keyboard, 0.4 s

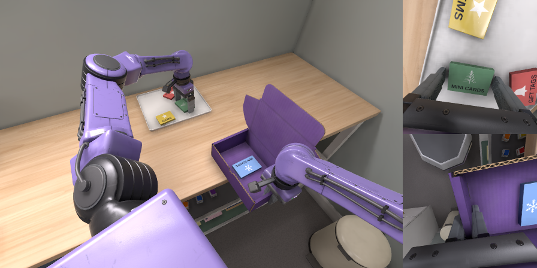R 215 592 234, 0 100 0, -47 0 88, 13. L -78 599 676, 0 100 0, -62 0 78, 94. Base. Head 53 50. Camera 1476, 0 77 64, 100 0 0

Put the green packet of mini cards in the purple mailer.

R> x13 L> x19
